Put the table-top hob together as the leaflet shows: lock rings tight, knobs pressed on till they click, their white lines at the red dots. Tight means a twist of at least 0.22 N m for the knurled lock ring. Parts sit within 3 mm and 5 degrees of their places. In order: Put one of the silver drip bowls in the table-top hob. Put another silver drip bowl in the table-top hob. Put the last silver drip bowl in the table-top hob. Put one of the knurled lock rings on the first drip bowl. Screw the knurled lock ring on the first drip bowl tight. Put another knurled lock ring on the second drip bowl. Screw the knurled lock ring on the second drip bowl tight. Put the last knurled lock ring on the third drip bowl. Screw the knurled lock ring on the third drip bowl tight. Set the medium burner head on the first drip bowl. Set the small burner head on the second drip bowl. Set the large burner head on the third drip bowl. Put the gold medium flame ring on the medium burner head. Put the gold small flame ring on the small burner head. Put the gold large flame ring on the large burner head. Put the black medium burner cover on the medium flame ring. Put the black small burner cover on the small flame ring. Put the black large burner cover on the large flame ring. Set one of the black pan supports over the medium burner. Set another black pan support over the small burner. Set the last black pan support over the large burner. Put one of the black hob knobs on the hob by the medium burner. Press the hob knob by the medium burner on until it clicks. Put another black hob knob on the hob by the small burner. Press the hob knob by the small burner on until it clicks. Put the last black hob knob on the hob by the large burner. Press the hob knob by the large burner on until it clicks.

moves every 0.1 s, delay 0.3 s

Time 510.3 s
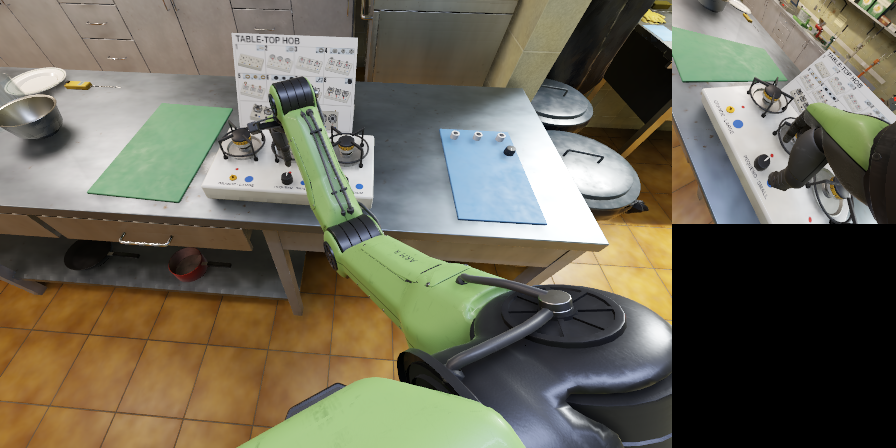C554 R464621391501600499456502590034t515513624i515581626m506543574r490540566e507605314 E474554

B501500479
R501500500 B502500463
R502500501500500500500 B503500449
R502500501 B504500438
B504500431
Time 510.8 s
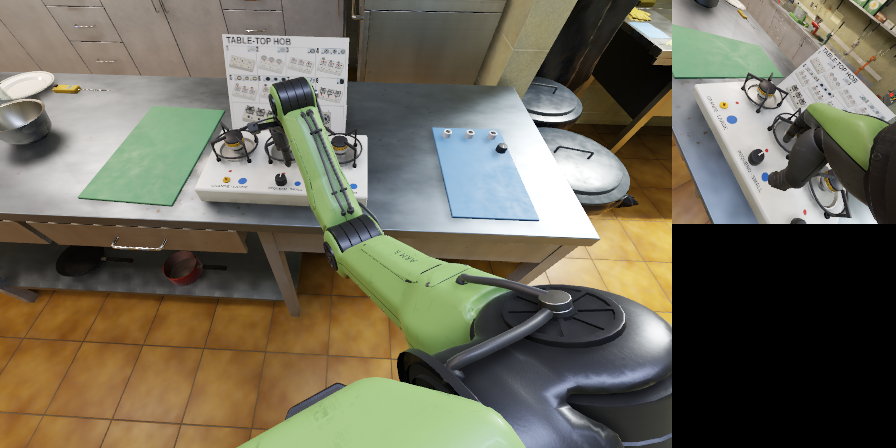C554 R464621392501600499456502590034t515513624i515580626m506543574r490540566e507605314 E474554

B504500427
R501499499 B504500427
B504500431
B504500438
R499501500 B503500448
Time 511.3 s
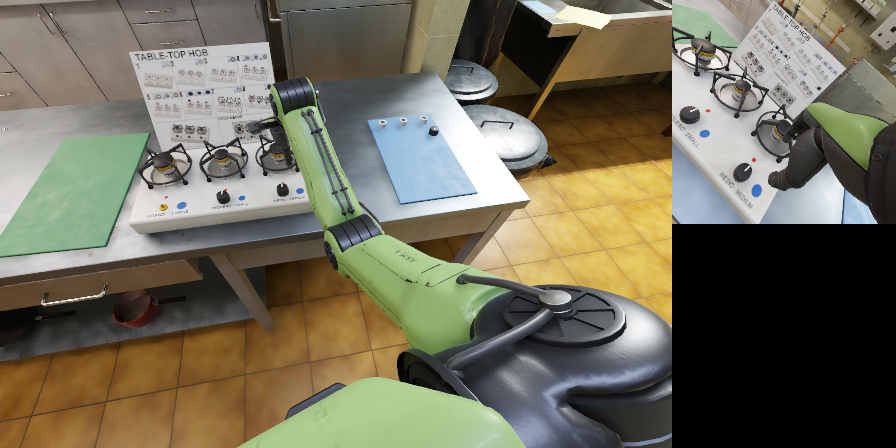C554 R464621392501600499456502590034t515513624i515580626m506543574r490540566e507605314 E474554

B502500460
B502500475
R499499499 B502500490
R498500500 B506500495
B515500491
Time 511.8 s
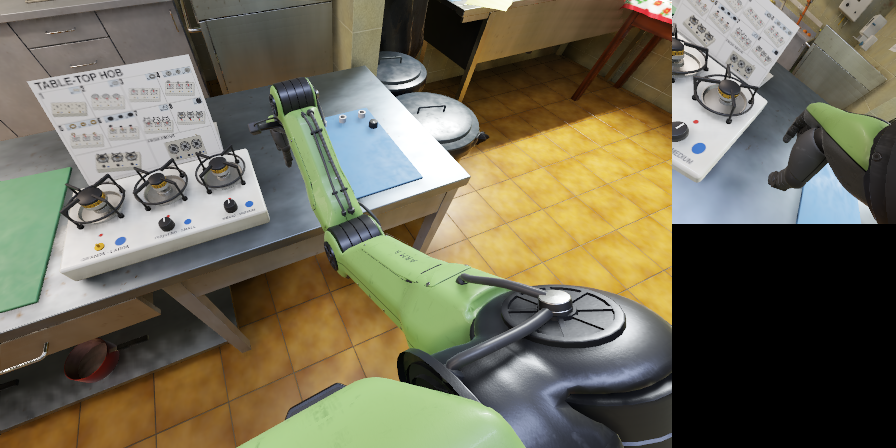C554 R464622392501600499456502590034t515513624i515580626m506543574r490540566e506605314 E474554

B525500481
B535499473
R501502503 B544499466
B552498461
B559498457
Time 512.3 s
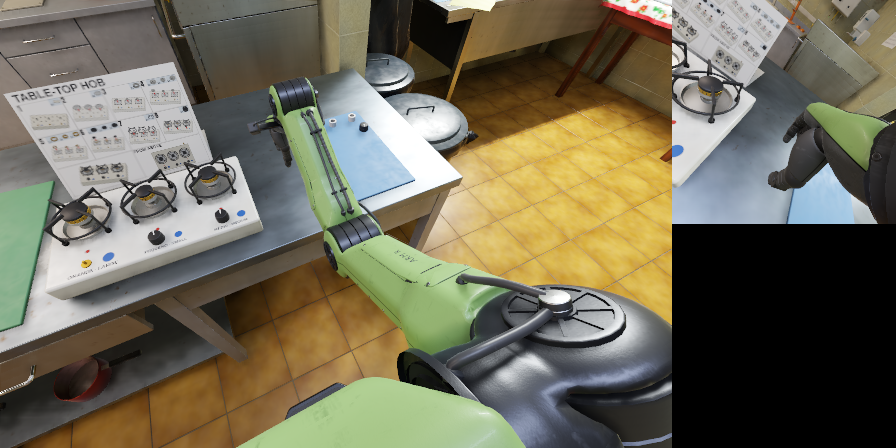C554 R464621392501600499456501590034t515513624i515580626m506543574r490540566e507605315 E474554

B564497453
B567497451
B569497449
B569497449
B567497450
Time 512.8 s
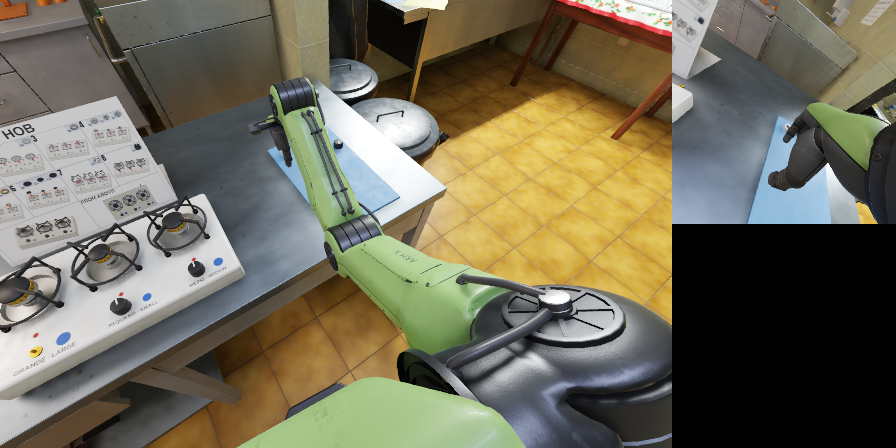C554 R464622392501600499456502590034t515513624i515580626m506543574r490540566e508605314 E474554

B565497452
B561497456
B555498460
B548498466
B539498471
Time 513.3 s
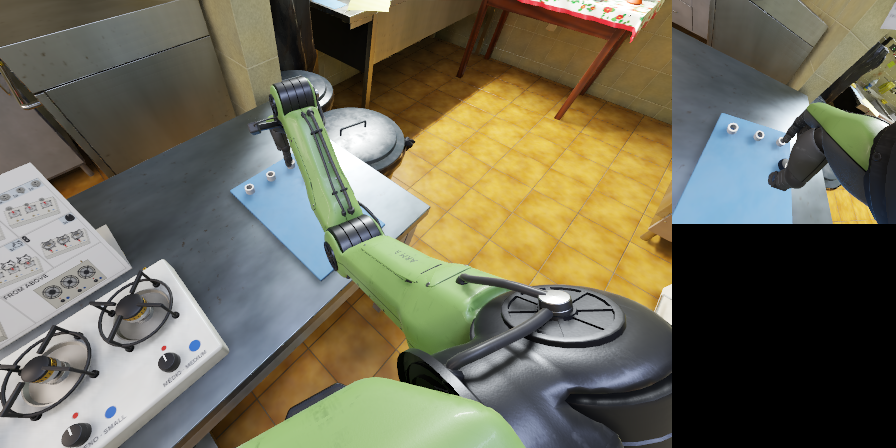C554 R464622391501600499456502590034t515513624i515580626m506543574r490540566e507605314 E474554

R501498498 B530499478
R501498498 B520499487
R499498498 B510499494
hold
hold
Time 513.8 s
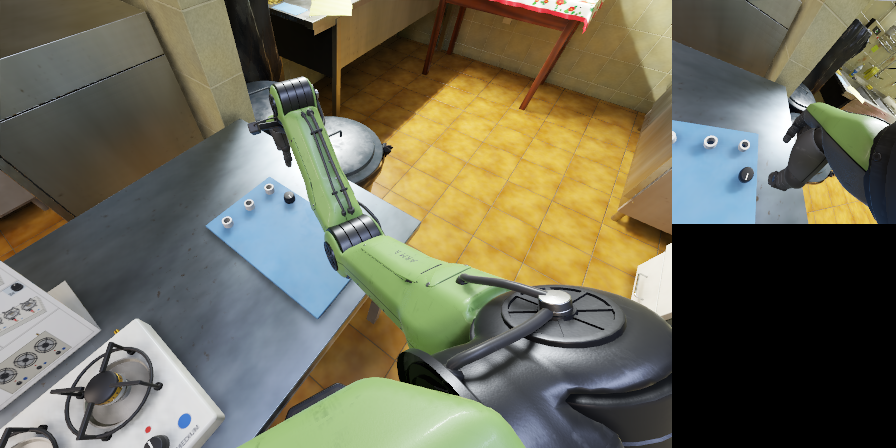C554 R464622391501600498456502590034t515513624i515580626m506543574r490540566e507605313 E474554

hold
hold
hold
hold
hold
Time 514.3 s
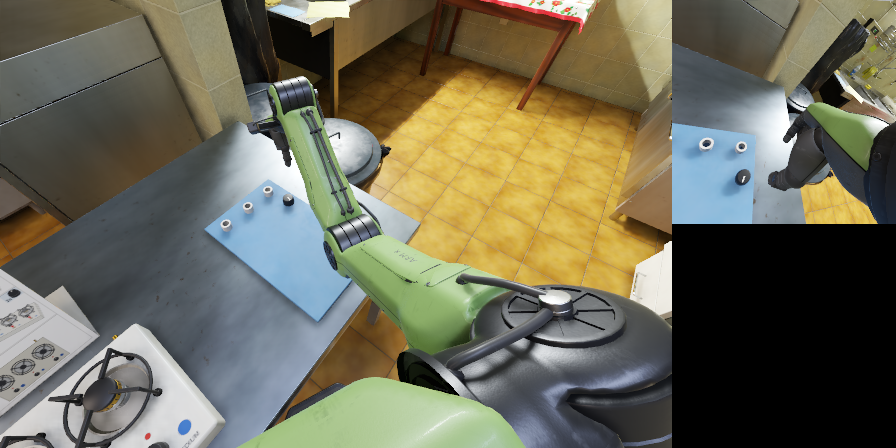C554 R464621392501600499456502590034t515513624i515580626m506543574r490540566e507605314 E474554

R498509496500499500500t500502500i500498500 B500500500
R496520493501498500500t500504500i500497500
R495532492501498501500t501510499i501491499m500500498r500500498
R495539493501498501500t500502500i500497500m501500500r499500500
R497544496t500498500i500502500m500500501r500500501
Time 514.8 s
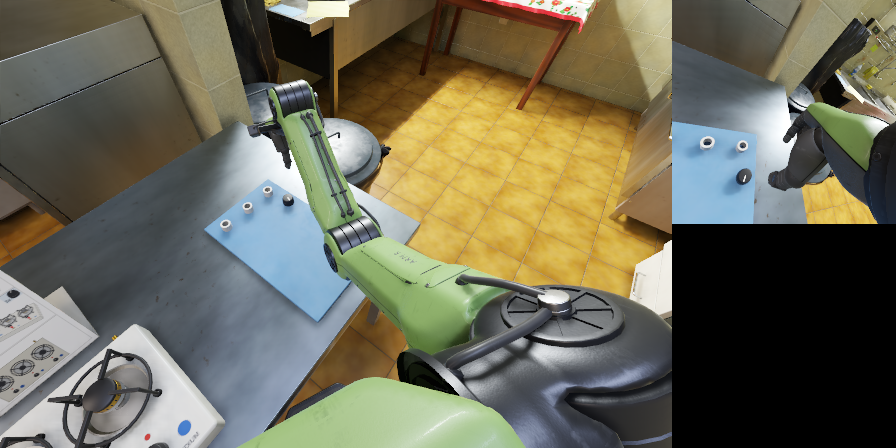C554 R463625390501600499454501589032t515514624i515579626m506543574r490540566e507607312 E474554

R499544498m500500501
R500538500
R501529500
R501515500
hold
